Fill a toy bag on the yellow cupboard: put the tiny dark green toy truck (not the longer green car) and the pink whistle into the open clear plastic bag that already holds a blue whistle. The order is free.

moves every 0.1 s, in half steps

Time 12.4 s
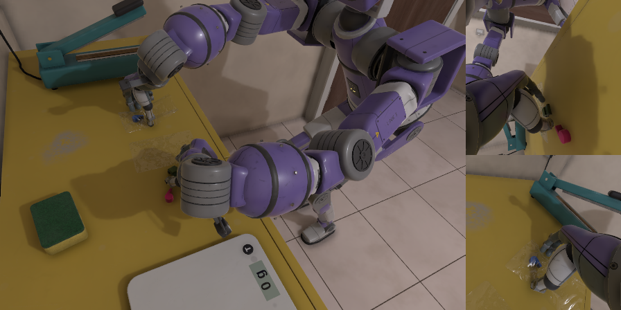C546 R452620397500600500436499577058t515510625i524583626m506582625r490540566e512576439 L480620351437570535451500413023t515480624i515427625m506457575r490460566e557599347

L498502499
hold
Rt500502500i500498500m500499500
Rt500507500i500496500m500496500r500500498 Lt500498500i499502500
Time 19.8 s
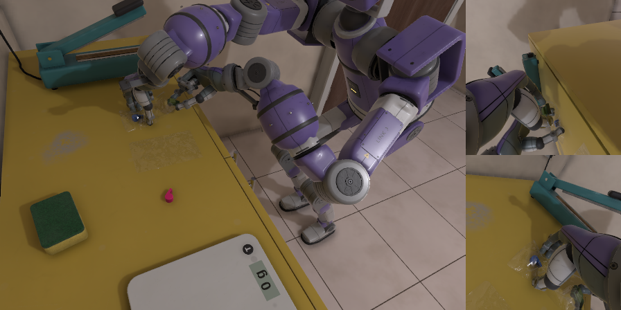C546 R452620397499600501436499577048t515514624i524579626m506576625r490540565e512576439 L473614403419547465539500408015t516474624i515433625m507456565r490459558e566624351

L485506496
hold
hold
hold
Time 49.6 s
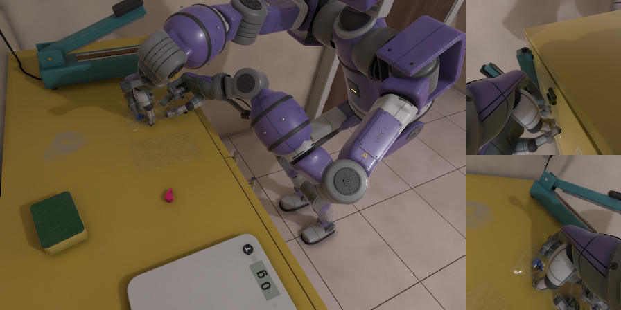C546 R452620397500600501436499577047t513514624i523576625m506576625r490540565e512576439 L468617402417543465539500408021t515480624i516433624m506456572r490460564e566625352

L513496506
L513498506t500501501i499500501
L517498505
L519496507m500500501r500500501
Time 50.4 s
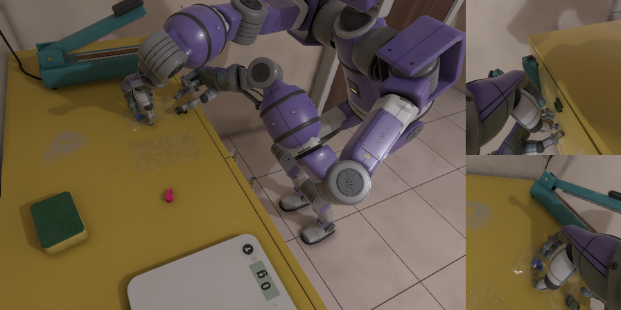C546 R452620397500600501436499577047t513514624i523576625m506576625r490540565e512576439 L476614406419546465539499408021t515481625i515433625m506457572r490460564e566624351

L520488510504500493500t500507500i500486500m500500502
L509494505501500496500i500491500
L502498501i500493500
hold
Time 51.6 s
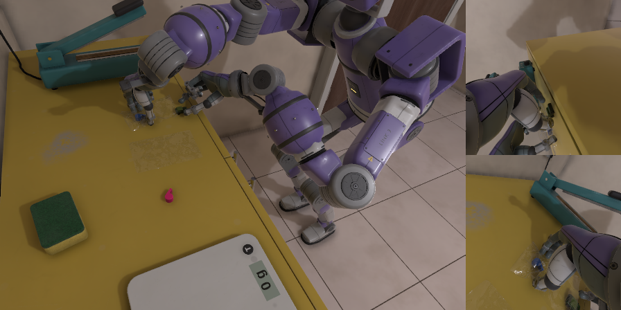C546 R452620397500600501436499577047t513514624i523576625m506576625r490540565e512576439 L478619406418549469535499406019t515477624i516429625m506457573r490460565e569626350

L496514499m500500501r500500501
L496508499
hold
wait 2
L500500500t500494500i500505500
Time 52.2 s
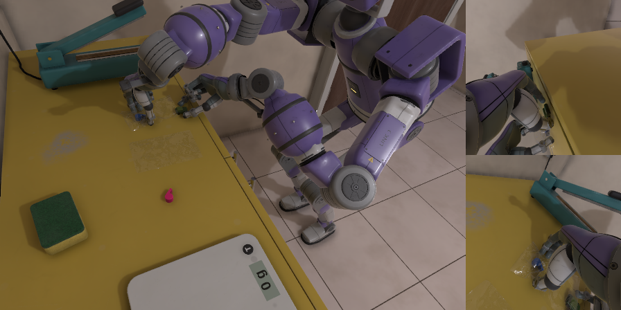C546 R452620397499600501436499577047t513514624i523576625m506576625r490540565e512576439 L478621406418549469535499406021t515479625i515428626m506457574r490460566e570626350

hold
Lt500494500i500506500
Lt500495500i500506500
Lt500496499i500505499m500500499r500500499
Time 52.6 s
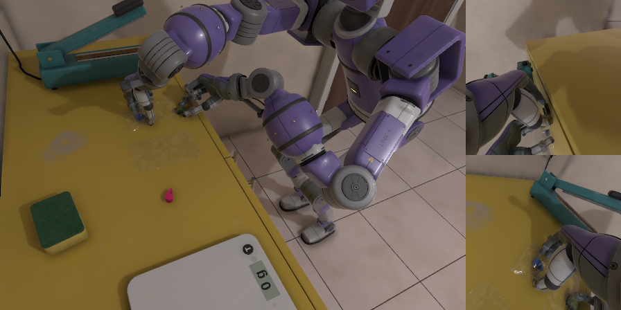C546 R452620397499600501436499577047t513514624i523576625m506576625r490540565e512576439 L478620406418549469535499406014t515474625i515433626m506457574r490460566e570626350

Lt501492498i501508498m500500497r500500497
hold
Lt501490498i501509498m500500497r500500497
Lm500500497r500500497
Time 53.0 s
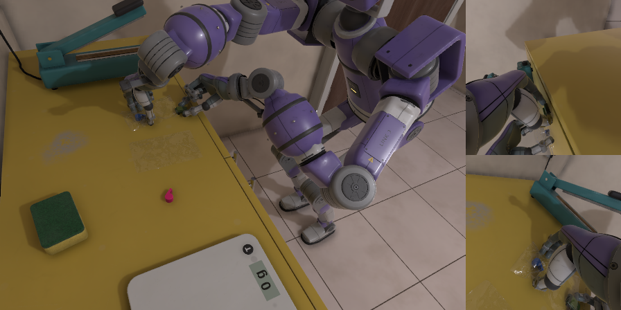C546 R452620397499600501436499577047t513514624i523576625m506576625r490540565e512576439 L478620406418549469535499406013t515473625i515434626m507457571r490460563e570626350

Lt500491498m500500497r500500497
hold
L500500500m500500497r500499497
L502498501
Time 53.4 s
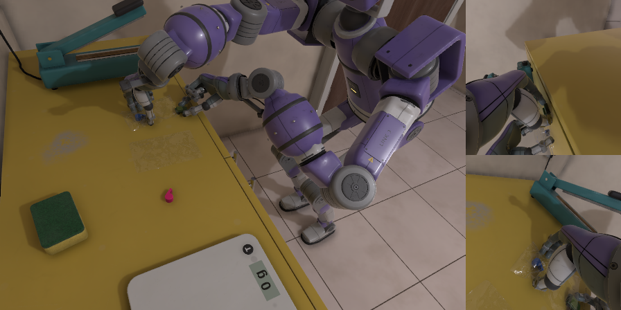C546 R452620397499600501436499577047t513514624i523576625m506576625r490540565e512576439 L478620406418549469535499406013t515473625i515433626m507456567r490459559e570626350

L508496502
L514494504498500499500m500499498r500499499
L519492505496502499500
L521490506492502498500
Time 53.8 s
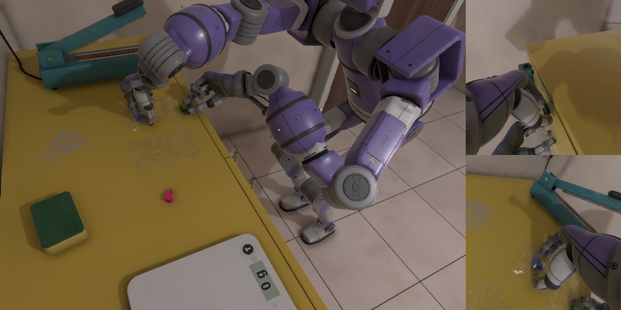C546 R452620397500600501436499577047t513514624i523576625m506576625r490540565e512576439 L481619407418548469534497406013t515473625i515433626m507456565r490458558e570626349

L521484506
L519478505
L515476504
L510482503
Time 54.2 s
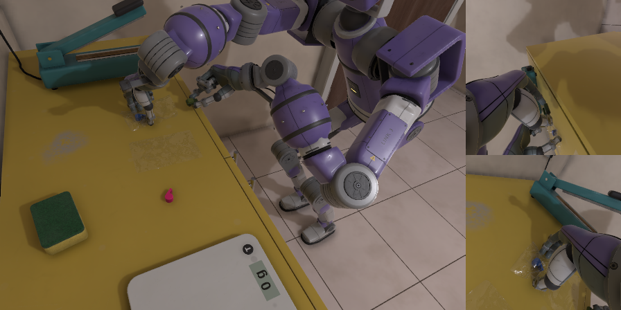C546 R452620397499600501436499577047t513514624i523576625m506576625r490540565e512576439 L485614408418548468534496406013t515473625i515433626m507455565r490458557e569624348

L504488501
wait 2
L500502500
hold
L496502499498500499500
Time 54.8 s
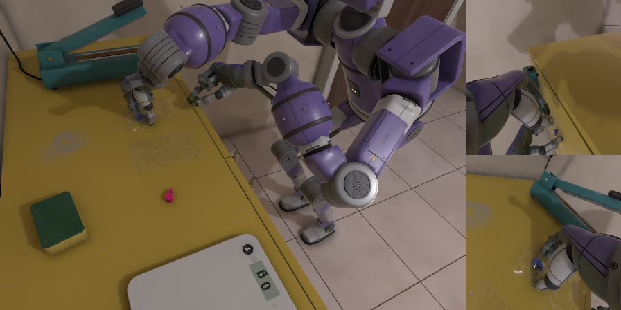C546 R452620397499600501436499577047t514514624i523576625m506576625r490540565e512576439 L486613408418548468534496406013t515473625i515433626m507455565r490458557e568623348

L489502495496502499500
L483504493492502498500
L475506491490502499500
L474506491490502499500
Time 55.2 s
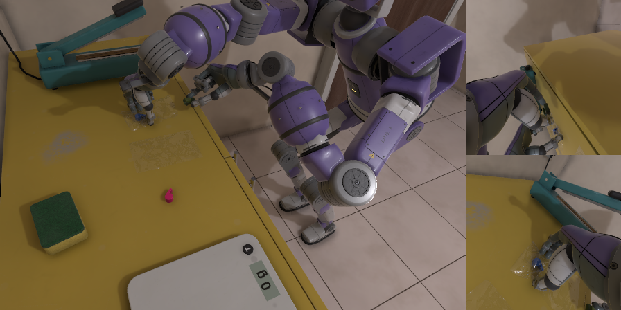C546 R452620397499600501436499577047t514514624i523576625m506576625r490540565e512576439 L482614407418547467533491406013t515473625i515433626m507455565r490458557e567621348

L475504491
L479504492
L483504493
L485504496
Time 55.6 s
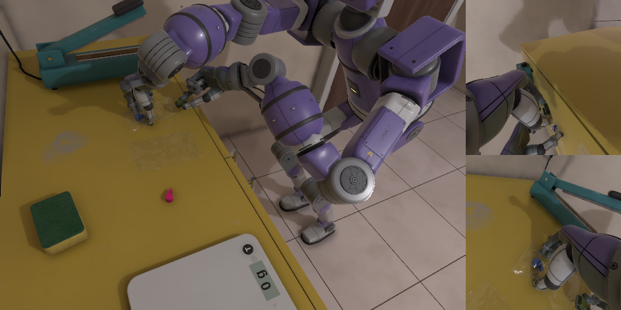C546 R452620397499600501436499577047t514514624i523576625m506576625r490540565e512576439 L478615405418547466532488406013t515473625i515433626m507455565r490458557e566620349

L486502496
L486502496
L486502496
L485502496
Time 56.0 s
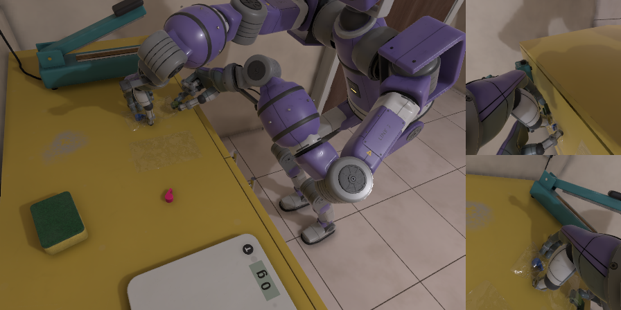C546 R452620397499600501436499577047t514514624i523576625m506576625r490540565e512576439 L475615404418547466532488406013t515473625i515433626m507455565r490458557e565620349

L485502496
L485502494
L489502495
L492502498
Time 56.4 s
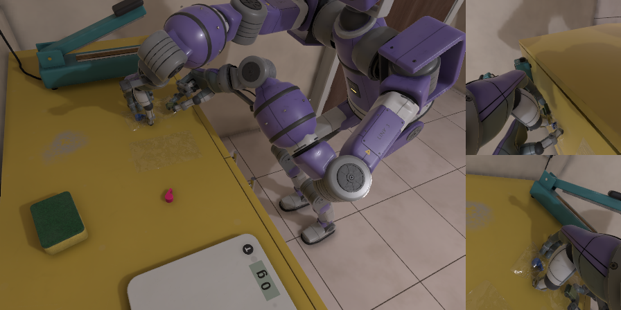C546 R452620397499600501436499577047t514514624i523576625m506576625r490540565e512576439 L472615403418547466532488406013t515473625i515433626m507455565r490458557e564620350

hold
hold
hold
L497502497
L493504496
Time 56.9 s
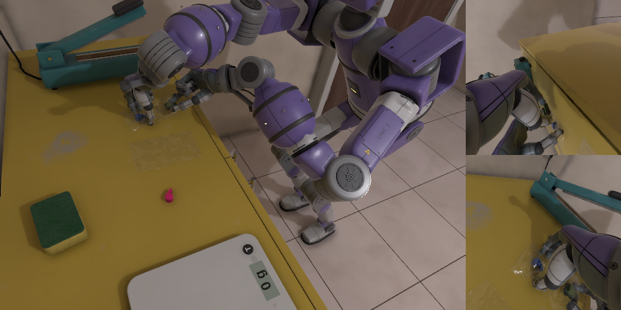C546 R452620397499600501436499577047t514514624i523576625m506576625r490540565e512576439 L472616403418547466532488406013t515473625i515433626m507455565r490458557e564620350

L488508497
L486510496
L483512493503500503500
L483510493509500507500
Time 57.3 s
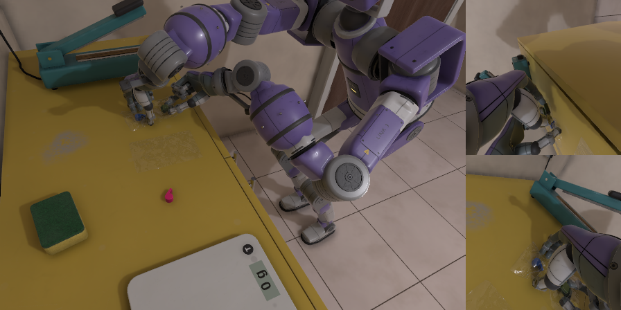C546 R452620397499600501436499577047t514514624i523576625m506576625r490540565e512576439 L469617402418546467532489406013t515473625i515433626m507455565r490458557e564620350

L483510493509500507500
L483508493509500505500
L483508495
L483506495
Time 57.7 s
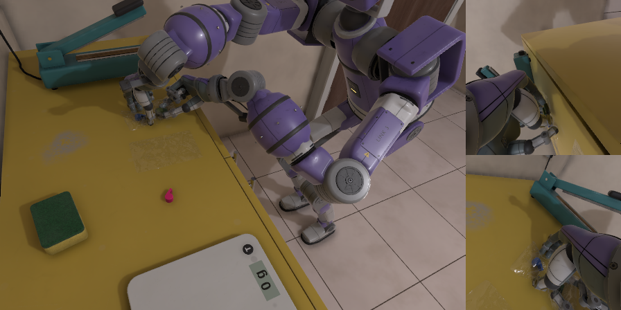C546 R452620397499600501436499577047t514514624i524577625m506576625r490540565e512576439 L466619401417546469533496406013t515473625i515434626m507455565r490458557e565623351

L486506496
L490504497
hold
hold
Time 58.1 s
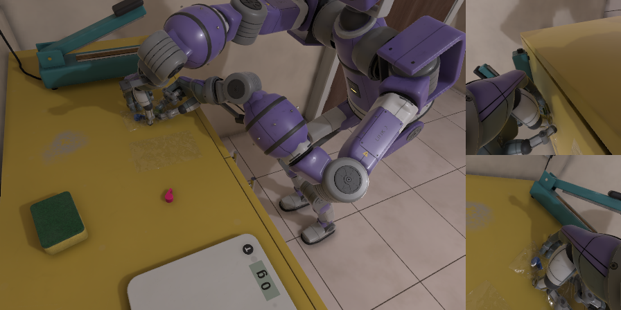C546 R452620397499600501436499577047t514515624i524577625m506576625r490540565e512576439 L464620401417546469533496406013t515473625i515433626m507456565r490458557e565623351

L498502499
hold
Lt501491498
Lt501493498i501507498m500500501r500500501
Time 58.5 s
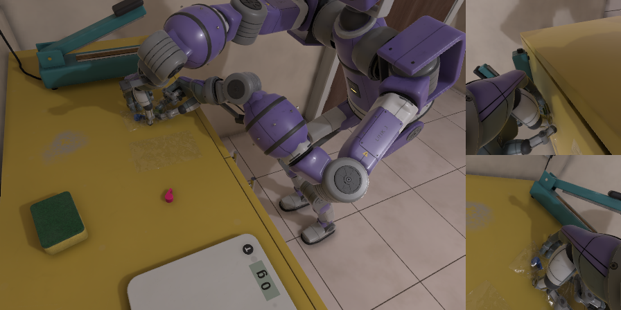C546 R452620397499600501436499577047t514515624i524577625m506576625r490540565e512576439 L464620401416545469533496406013t515473625i515433626m507456565r490458557e565623351

Lt501498499i501502499m500501505r500501505
Lt500502500i500499500m500503506r500503507
Lt500502500i500498500m499500507r500502507
Lt500502500m499499506
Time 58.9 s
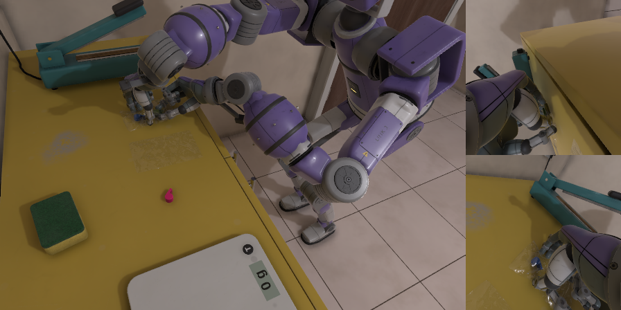C546 R452620397499600501436499577047t514515624i524577625m506576625r490540565e512576439 L464620401416545469533496406014t515474624i515432626m507458570r490460564e565623351

Li500499500m499498506
Lm500499504
Lt500502500i499499500m500499503
Lt501502500m500499502
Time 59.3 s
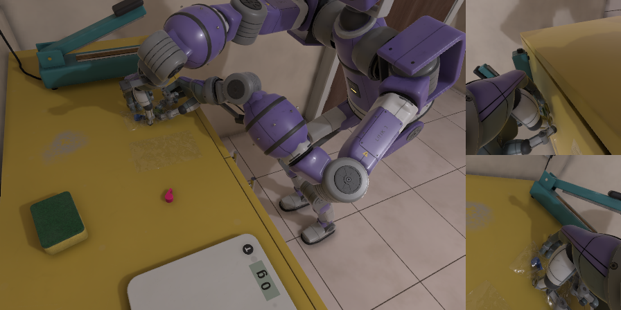C546 R452620397499600501436499577047t514515624i524577625m506576625r490540565e512576439 L464620401416546469533496406016t515475624i515431626m506457576r490460566e565623351

Lt501502500m500499501
Lm500499500
L500500500
L504498501i500500499m500500499
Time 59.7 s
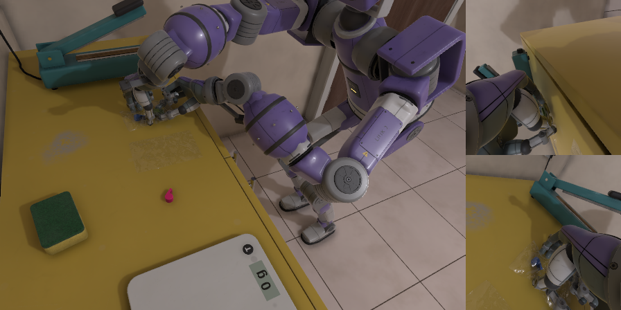C546 R452620397499600501436499577047t514515624i524577625m506576625r490540565e512576439 L464620401416546469533496406016t515475624i515431626m506456576r490460566e565623351

L510496503
L515494504m500500499
L519492505i500499500
L521492506t500495499i501504500m500501498r500499499
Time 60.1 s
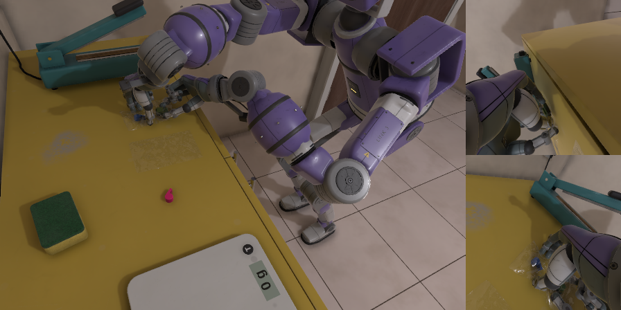C546 R452620397499600501436499577047t514515624i524577625m506576625r490540565e512576439 L467619402416546469533496406018t515476624i515431625m506456575r490460566e566623350

L523488506t500499500i500500501m500501499r500499500
L527486507t500497500i500501500
L533482507502498499500t500494499i500505499m500500497r500500498
L542478507505490497500i500505499r500500497
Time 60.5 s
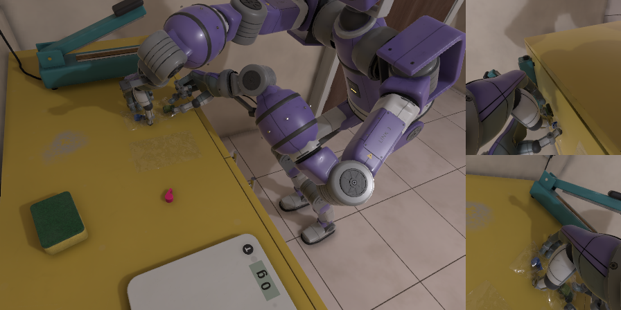C546 R452620397499600501436499577047t514515624i524577625m506576625r490540565e512576439 L473615403417546469533497406014t516474624i515432625m506457573r490459565e567623349

L540478505507486498500t500496499i500503499m500500497r500500497
L534482503505488497500t500498500i500502500m500500497r500500497
L522490502i500501500
L508496502502498499500t500499500m500500499r500500499
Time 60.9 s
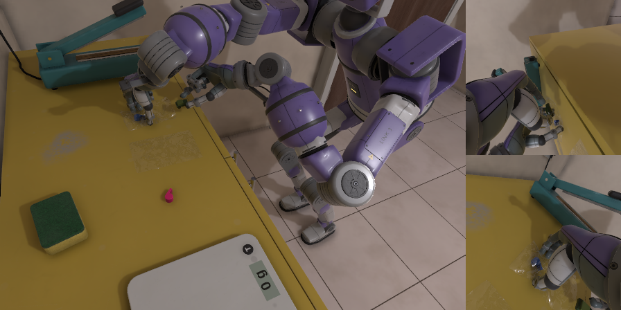C546 R452620397499600501436499577047t514515624i524577625m506576625r490540565e512576439 L480612404420548464540499408014t515473624i515432625m506456569r490459561e567623349

L500500500t500499500i500501500m500500501r500500501
Lm500500502r500500502
L500500500t499500500m500500502
Li500501500m500500502r500500502
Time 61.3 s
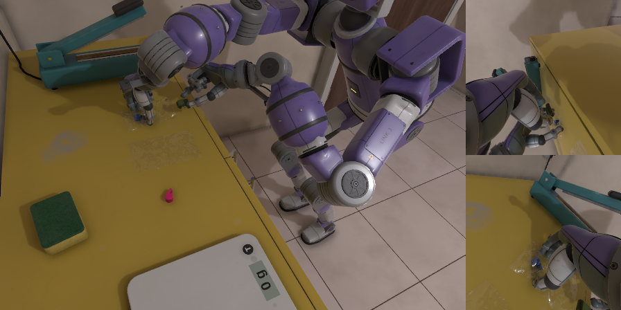C546 R452620397499600501436499577047t514515624i524577625m506576625r490540565e512576439 L480612404420549465540500409015t515474624i515431626m506457571r490459563e567623349

hold
L499500502
Lt500499500m500500501
Lt501499500
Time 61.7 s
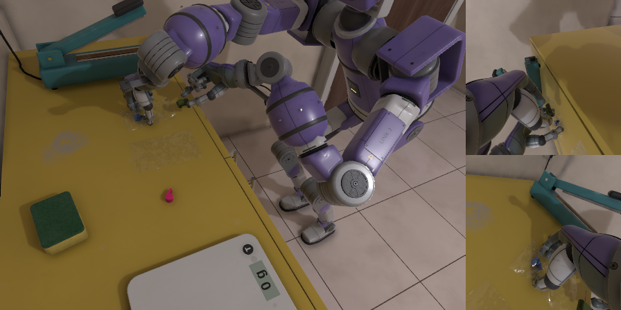C546 R452620397499600501436499577047t514515624i524577625m506576625r490540565e512576439 L481612404420549465540500409015t515474624i515431626m507457572r490459564e567623349

Lr500500501
hold
Lm500500501
L498504501499502502500t500499500
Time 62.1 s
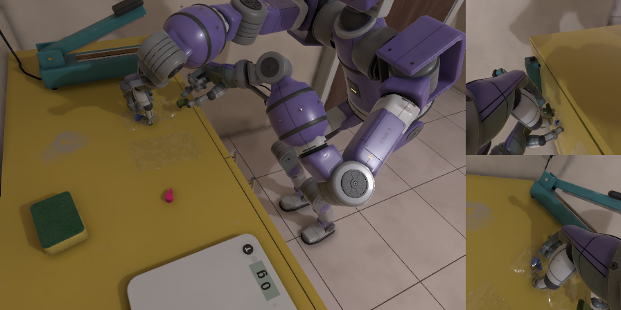C546 R452620397499600501436499577047t514515624i524577625m506576625r490540565e512576439 L481612404420549465540500408015t515474624i515431626m507457572r490459565e567623349

L495508503497506503500
L489512503497510503500
L485514502499510504500
L482514499499506504500
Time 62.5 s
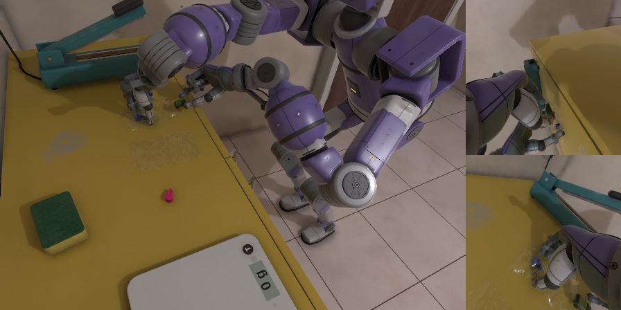C546 R452620397499600501436499577047t514515624i524577625m506576625r490540565e512576439 L478613405417546469535499406015t515474625i515431626m507457573r490459565e568624349

L478512496
L477508494
L477508494
L477508494
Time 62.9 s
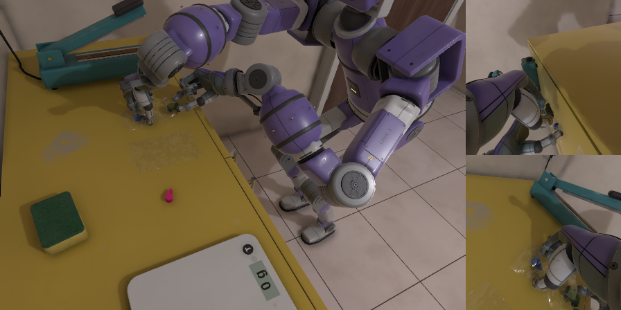C546 R452620397499600501436499577047t514515624i524577625m506576625r490540565e512576439 L474616404416545469534499406015t515474625i515431626m507457573r490459565e568624350

L477508494
L477508494
L477508494
L479506494
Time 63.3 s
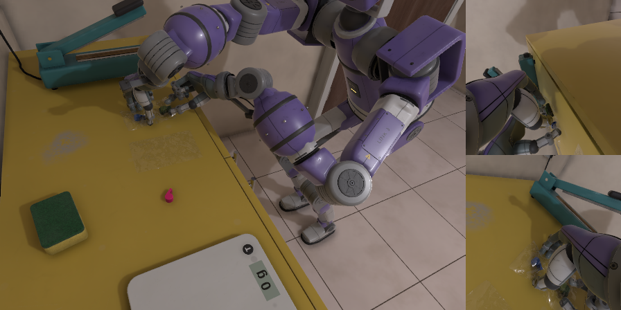C546 R452620397499600501436499577047t514515624i524577625m506576625r490540565e512576439 L469617403416545469534499406015t515474625i515431626m507457573r490459565e566624351

L479506492
L479506492
L481506495
L485506496
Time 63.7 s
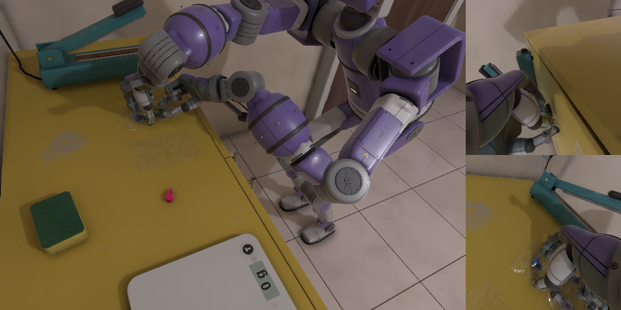C546 R452620397499600501436499577047t514515624i524577625m506576625r490540565e512576439 L465618401416545469534499406015t515474625i515431626m507457573r490459565e565623351

L488504497
Lt500498500
hold
Li500502500
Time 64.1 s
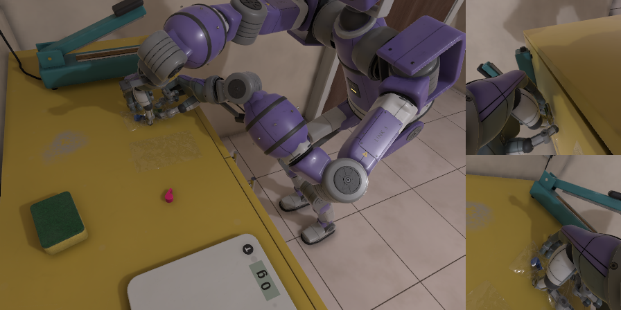C546 R452620397499600501436499577047t514515624i524577625m506576625r490540565e512576439 L464619401416545469534499406014t515473625i515431626m507457573r490459565e565623352

hold
hold
Li500502499
Lt500498499
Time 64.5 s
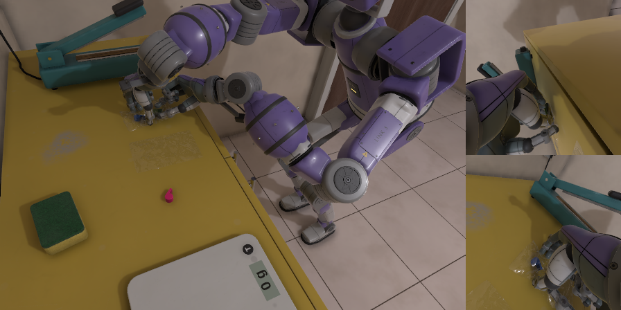C546 R452620397499600501436499577047t514515624i524577625m506576625r490540565e512576439 L464619401416545469534499406014t515473625i515432626m507457573r490459565e565623352

hold
Li500502500
Lt500501500i500499500
Lt499506500i500495500m500500501r500501501
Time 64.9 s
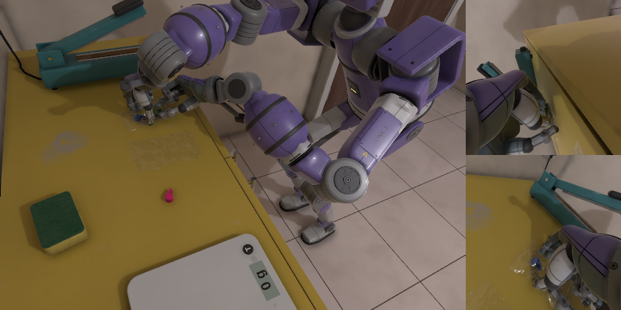C546 R452620397499600501436499577047t514515624i524577625m506576625r490540565e512576439 L464619401416545469534499406013t515473624i515432625m507457573r490459565e565623352

Lt499508500i500494500
Lt500508500i500494500r500500501
Lt500507500i500494500
Lt500507500m499499501
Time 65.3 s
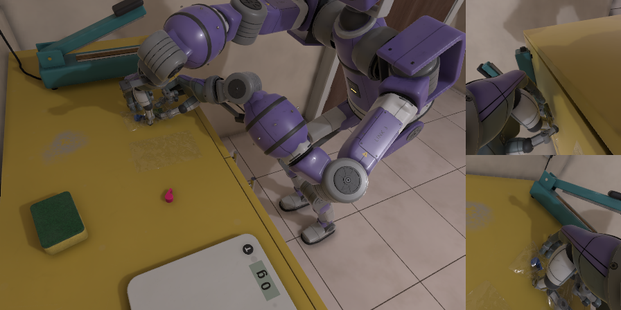C546 R452620397499600501436499577047t514515624i524577625m506576625r490540565e512576439 L464619401416545469534499406019t515477624i515429625m507457574r490460566e565623352

Lt500508500i500493500
Lt500509501
Lt500509501i499492501
Lt500510501i499491501
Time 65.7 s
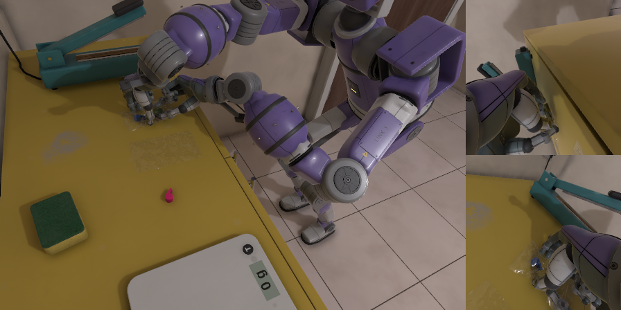C546 R452620397499600501436499577047t514515624i524577625m506576625r490540565e512576439 L464619401416545469534499406021t515478624i516429625m506456575r490460566e565623352

Li499491501
Lt500511500i499491500
Li498491500
Li498490500
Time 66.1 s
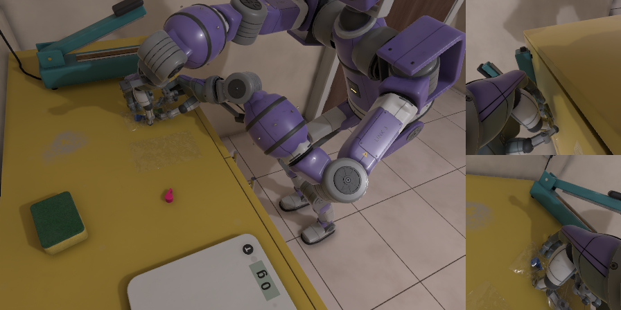C546 R452620397499600501436499577047t514515624i524577625m506576625r490540565e512576439 L464619401416545469534499406022t515479624i515428625m506456575r490460566e565623352

Lt499512501m501501500
Li499489500
Lt499513501
Lt499513500i499489500
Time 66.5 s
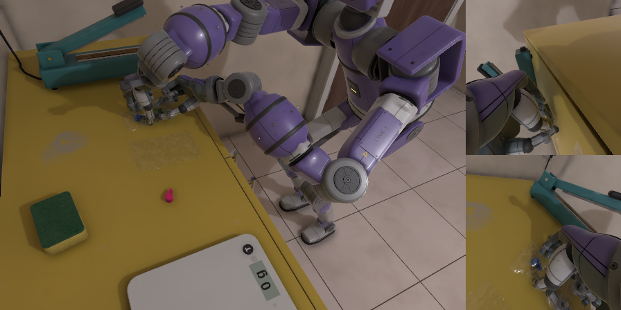C546 R452620397499600501436499577047t514515624i524577625m506576625r490540565e512576439 L464619401416545469534499406022t515479625i515427626m507457575r490460566e565623352

L499502498i499488500
hold
Lt500513499m499500500
Lt500514499i499487499
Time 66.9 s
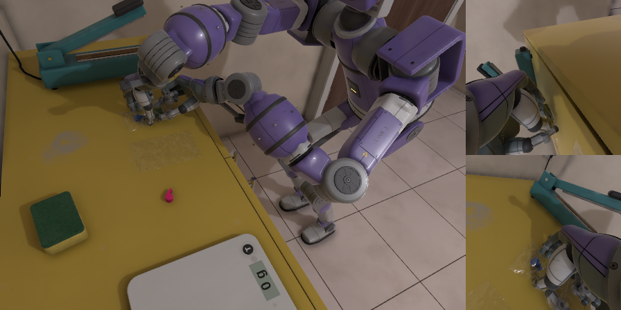C546 R452620397499600501436499577047t514515624i524577625m506576625r490540565e512576439 L464619401416545469534499406023t515480624i515427626m507457575r490460566e565623351

L502500501
L506498502m500499499
L512496503t499515500i499485500
L517494505
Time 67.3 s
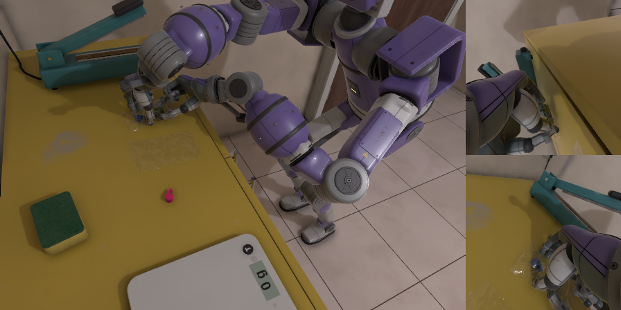C546 R452620397500600501436499577047t514514624i523576625m506576625r490540565e512576439 L465618401416545469534499406023t515480624i515428625m506456574r490460566e565623351

L521492508i498484500
L525488509t500515500m500500501
L530486510t500515500i499484500
L537484510501500498500i499484500
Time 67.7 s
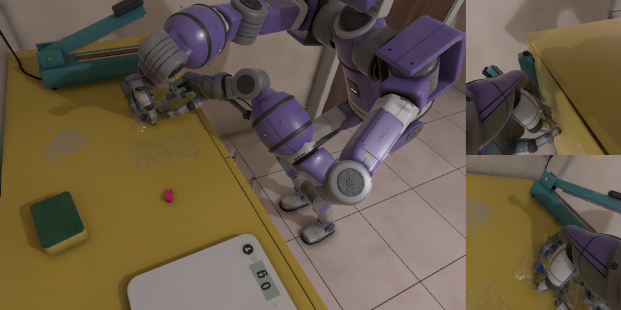C546 R452620397500600501436499577050t509511624i523576625m506576625r490540565e512576439 L469617402416545469534499406024t515480624i515426625m506456574r490460566e566624350

L545478510501496496500t499515500
L549474509501490496500t499515500
L545476508501490496500i499485499
Rt508502501i500507500m500507500r500500501 L536482506501492496500
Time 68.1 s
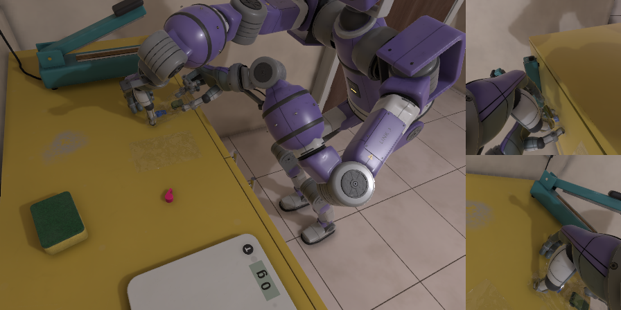C546 R452620397500600501436499577049t511512624i523576625m506576625r490540565e512576439 L478612404419548466538500408025t515481625i515425626m506456574r490460566e567623349

Rt506499500i501509500 L520490501501494498500t499515499
Ri501510500 Lm500501500
Rt506500501
Ri500504500
